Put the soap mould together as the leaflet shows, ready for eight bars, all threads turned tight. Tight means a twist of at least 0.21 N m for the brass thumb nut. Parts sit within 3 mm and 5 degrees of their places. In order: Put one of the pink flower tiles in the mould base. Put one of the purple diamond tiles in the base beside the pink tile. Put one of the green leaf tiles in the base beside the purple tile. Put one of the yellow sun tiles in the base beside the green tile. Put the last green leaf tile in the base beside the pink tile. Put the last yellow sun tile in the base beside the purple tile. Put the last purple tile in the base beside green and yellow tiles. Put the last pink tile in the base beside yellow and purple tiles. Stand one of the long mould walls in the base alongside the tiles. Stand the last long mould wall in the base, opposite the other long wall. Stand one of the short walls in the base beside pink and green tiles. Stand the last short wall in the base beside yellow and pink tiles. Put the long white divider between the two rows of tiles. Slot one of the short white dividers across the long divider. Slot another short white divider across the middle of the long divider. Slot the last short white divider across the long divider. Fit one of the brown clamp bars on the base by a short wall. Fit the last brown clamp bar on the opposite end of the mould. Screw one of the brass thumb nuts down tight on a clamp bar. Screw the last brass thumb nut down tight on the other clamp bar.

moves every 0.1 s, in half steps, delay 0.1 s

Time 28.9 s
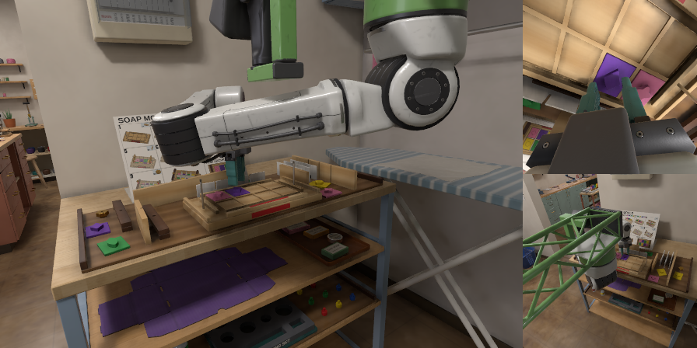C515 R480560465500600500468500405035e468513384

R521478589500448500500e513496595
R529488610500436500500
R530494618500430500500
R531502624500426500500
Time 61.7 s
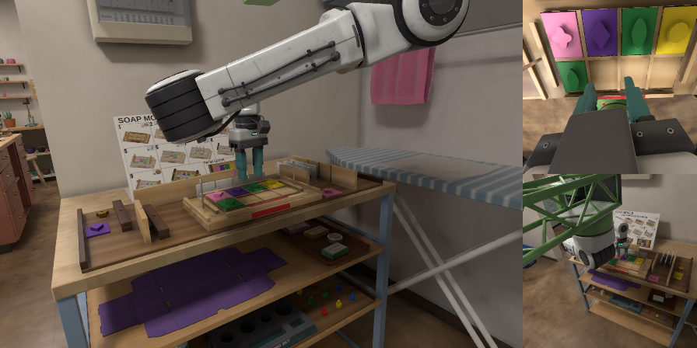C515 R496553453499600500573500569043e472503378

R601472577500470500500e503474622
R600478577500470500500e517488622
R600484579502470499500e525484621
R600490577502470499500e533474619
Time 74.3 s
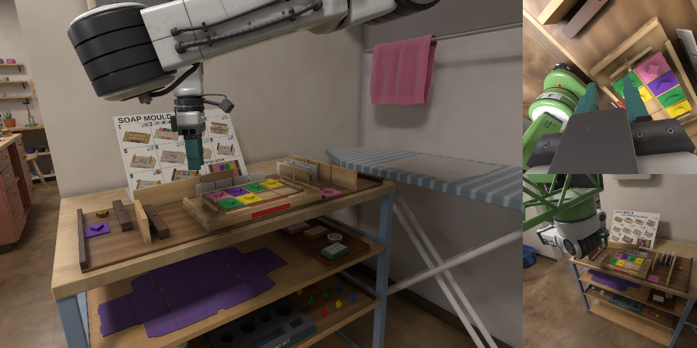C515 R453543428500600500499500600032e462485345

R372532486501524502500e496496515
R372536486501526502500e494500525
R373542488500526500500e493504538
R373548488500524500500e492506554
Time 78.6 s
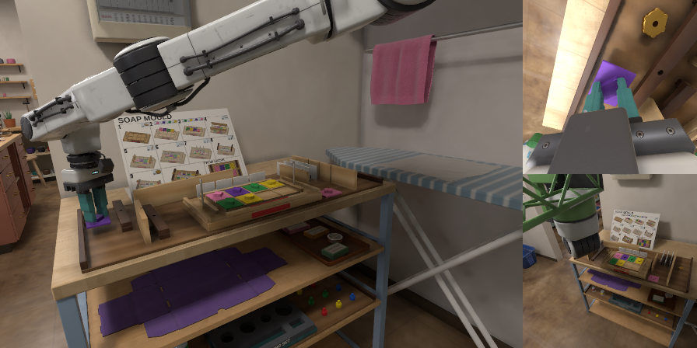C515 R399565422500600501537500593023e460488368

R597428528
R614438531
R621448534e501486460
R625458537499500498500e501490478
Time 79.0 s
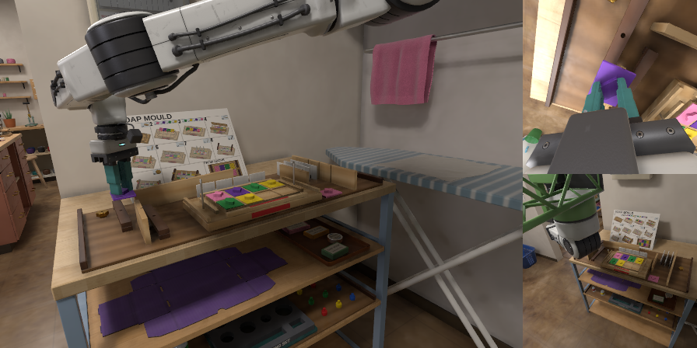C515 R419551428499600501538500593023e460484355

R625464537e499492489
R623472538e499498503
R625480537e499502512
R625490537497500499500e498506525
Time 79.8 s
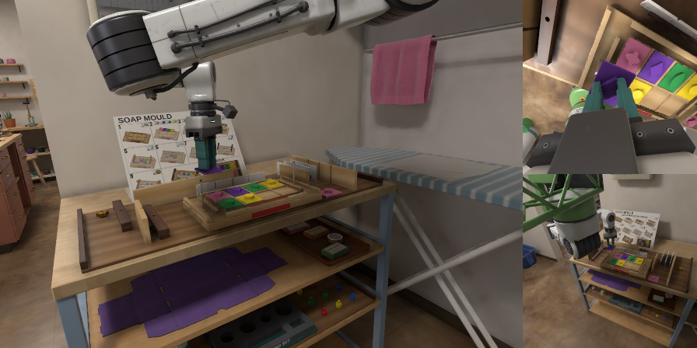C515 R470546443498600497537503593023e460487365

R621550537495500503500
R610554533496500502500
R594550527496500502500e520536568
R566538518496500500500
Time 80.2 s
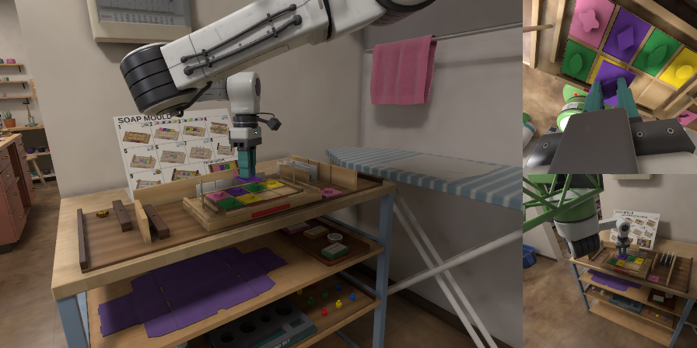C515 R494557451497600493537508593023e463495381

R538524511
R518514505498500501500
R510508502
hold
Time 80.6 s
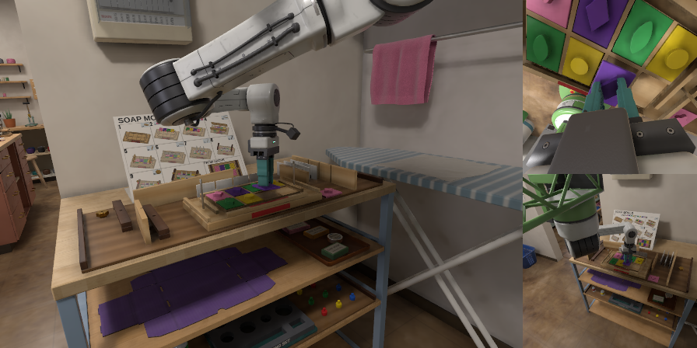C515 R501562453496600491537510592023e465498385

hold
hold
R500502500
R500506500
R501510502
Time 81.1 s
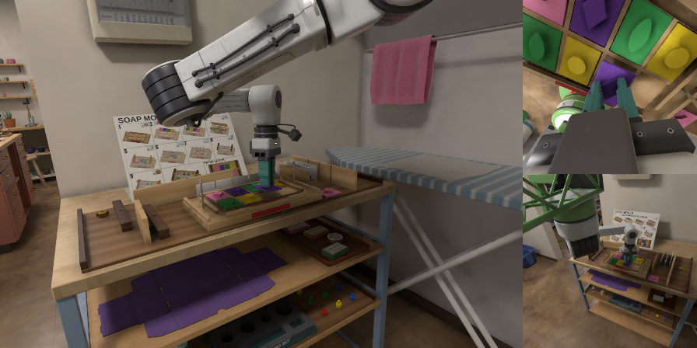C515 R502563453496600491537510592023e465498385

R501510502
R503510501500502500500
R502510499
R500508500
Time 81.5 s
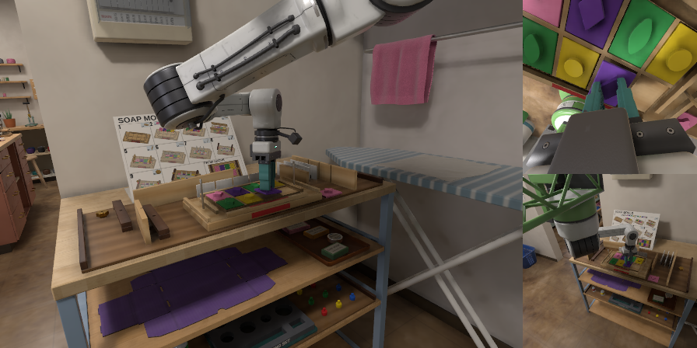C515 R502565453496600491538510592023e466499386

R501506502502500499500
R503504505
R502504504505500497500
R501504502511500495500
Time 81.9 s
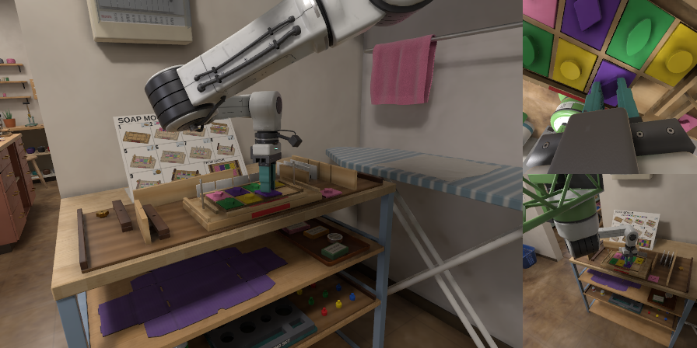C515 R502567454497600493538508592023e466500385

R499506498513500494500
R499506498512500497500
hold
R499500498502500499500
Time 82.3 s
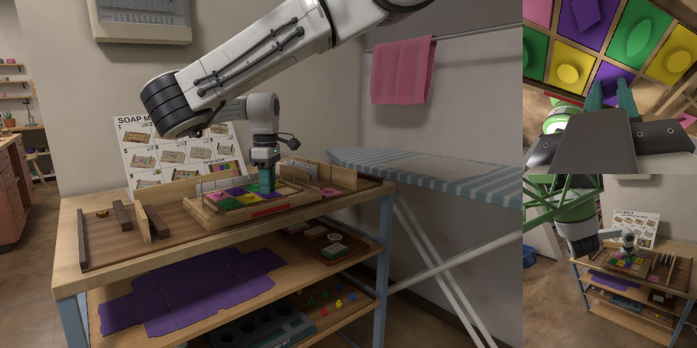C515 R502568454500600500538500592023e466503379

hold
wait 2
R502500499500500500512
hold
hold
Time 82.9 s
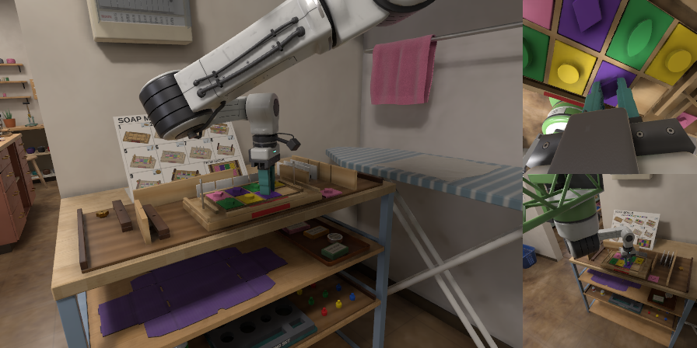C515 R502568454500600500538500592023e466503379

hold
hold
hold
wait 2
R500480500
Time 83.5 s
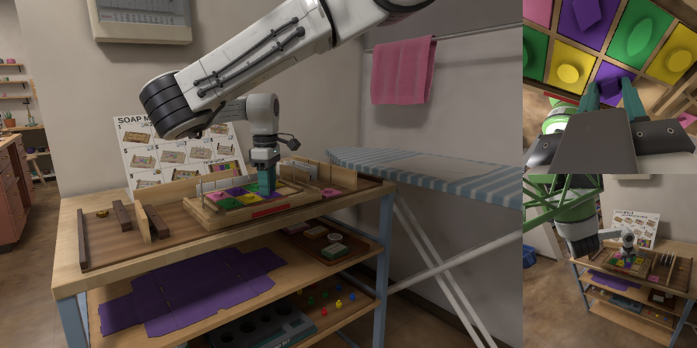C515 R502568454500600500538500592035e466503379

R503460501e492478506
R514456507500506500500e492476517
R533466514500514500512e497482532
R566480525500524500500e507492558
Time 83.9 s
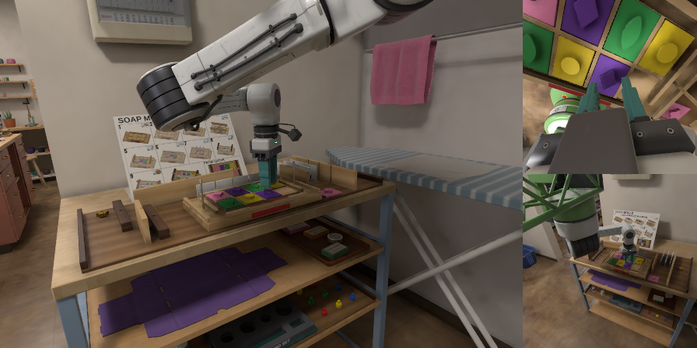C515 R505560455500600500542500591035e465499382

R591490535500534500500e518498582
R610500542500542500500e531502600
R618506545500544500500
R619514544500544500500
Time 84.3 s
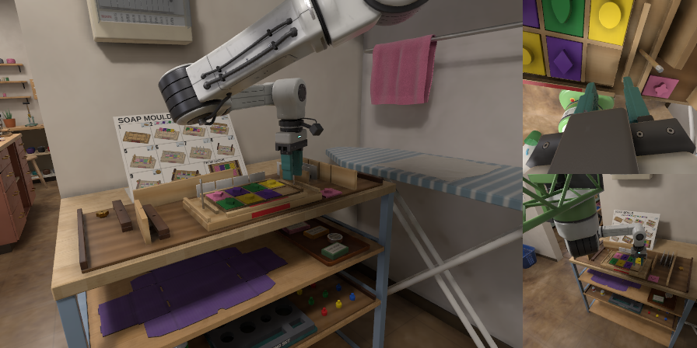C515 R526560463500600500566500575047e471499402

R615520544500544500500
R596530535500536500500e555510581
R572536526500526500500
R540538515502516499500
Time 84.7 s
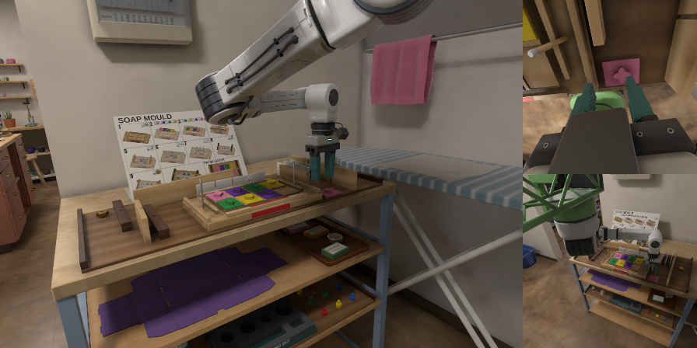C515 R546566471500600499583501556047e482502419

R516536506
R503524501
hold
hold
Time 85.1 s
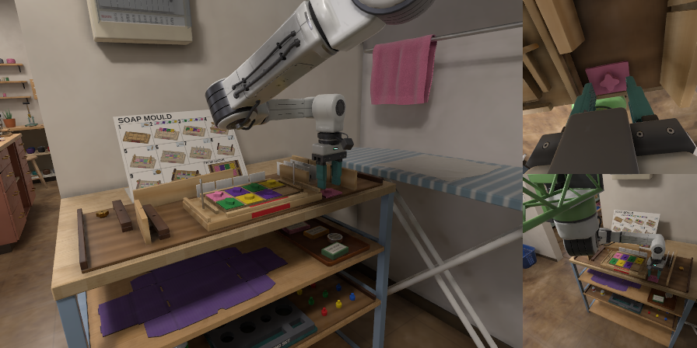C515 R549571472500600500585500553047e484504420

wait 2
R498504501
R498510501
R498516501
R498518501500500500470
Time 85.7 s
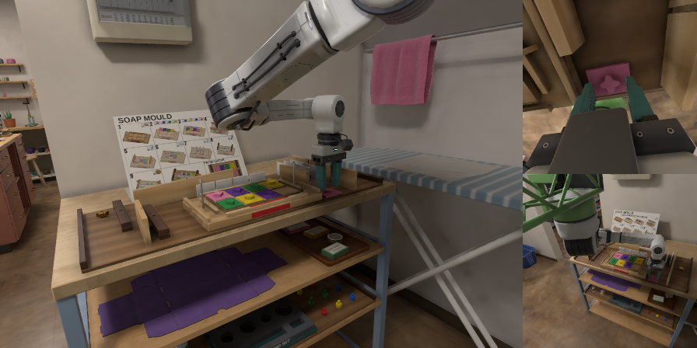C515 R548572472500600500585500553047e485505420

R500516500
R500510500
hold
hold
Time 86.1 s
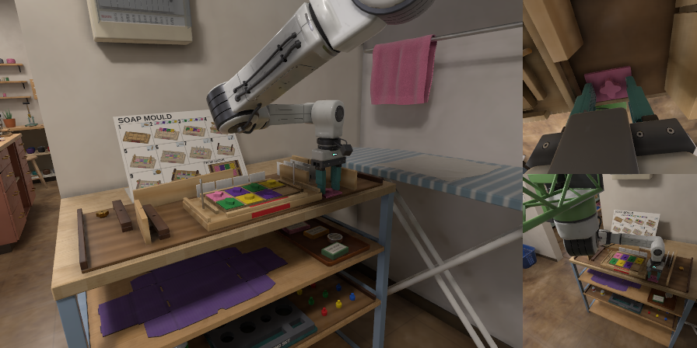C515 R548575472500600500585500553044e485506419

hold
hold
hold
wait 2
R500476500
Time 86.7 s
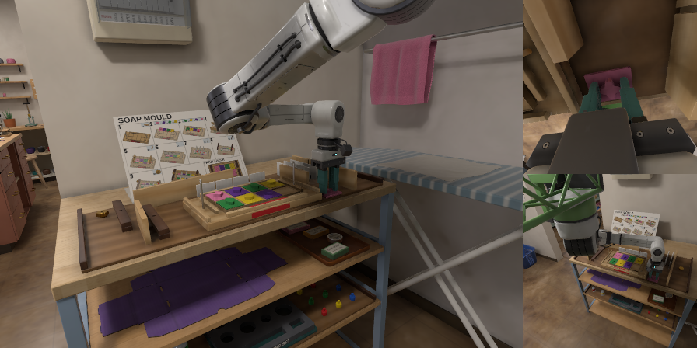C515 R548575472500600500585500553031e485506419

R500450500e489472509
R495430498500508500500
R486422493498520501500
R469418490498542501500
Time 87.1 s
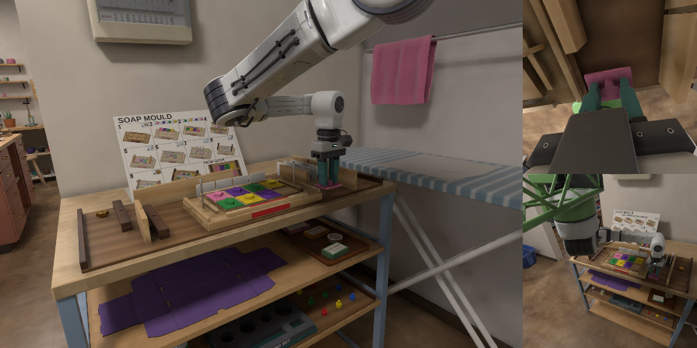C515 R547565472500600500587500550031e482499420

R454420486499562498500e457434482
R438426480498584496500e447428465
R427436476497598497500
R422456474495604498500
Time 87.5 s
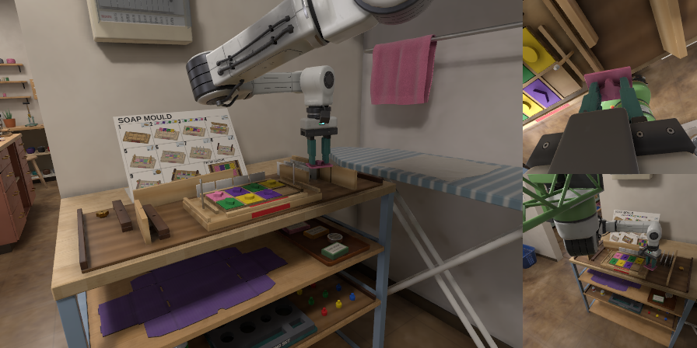C515 R537548469501600500600499503031e472485414

R422480474493606499500
R427514476493600499500e474476459
R435546479494590501500e482490466
R450570483494570501500e492510477
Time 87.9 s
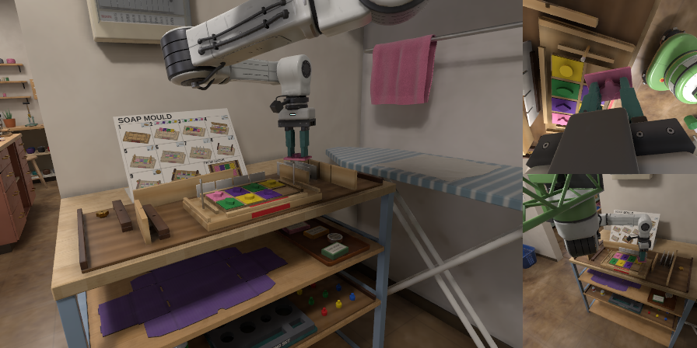C515 R521547463500600494576496436031e466480405

R466578489495548503500e502526490
R482566495496526502500e505526497
R493546499498512501500
R497526499
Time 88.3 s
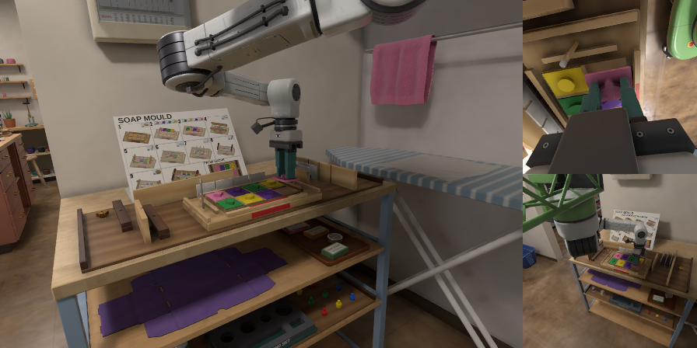C515 R515561461497600491554494416031e466485404

R502514499
hold
R500500500
hold
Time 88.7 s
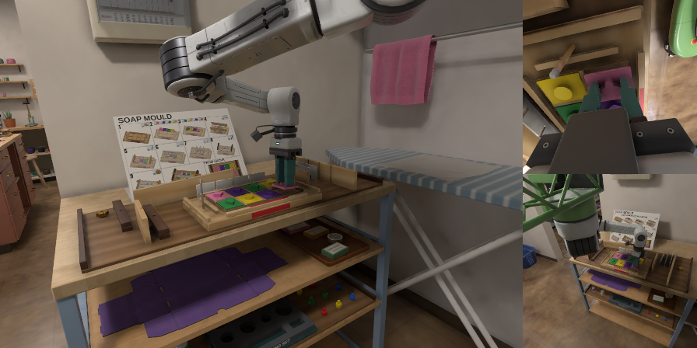C515 R515564461497600491553494415031e467486404

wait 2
R502502499
R502506499
R502508499
R500508500
R501506502
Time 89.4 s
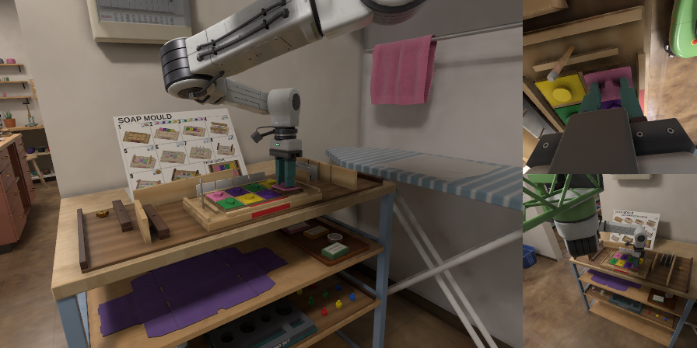C515 R515566461497600491553494415031e467487404

R502504504
R502504504504500498500
R501506502510500498500
R499506498514500496500
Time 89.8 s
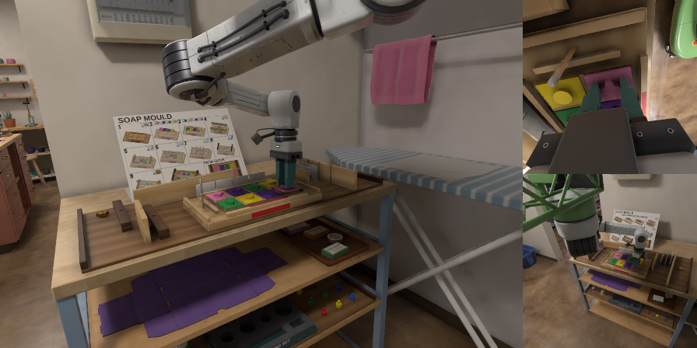C515 R515567462498600493553495415031e467488402

R499504498511500495500
R499504498507500497500
hold
hold
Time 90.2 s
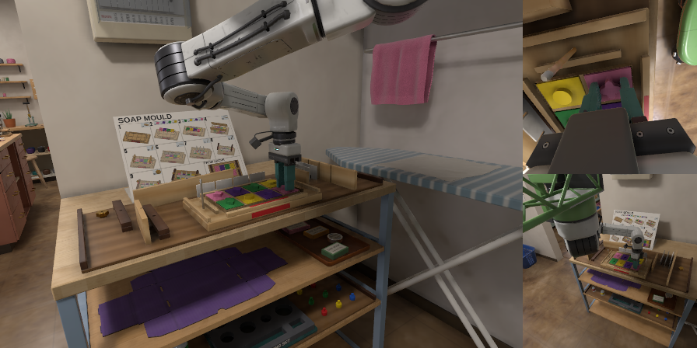C515 R515568462500600500553500415031e466489398

hold
R502500499500500500512
hold
hold
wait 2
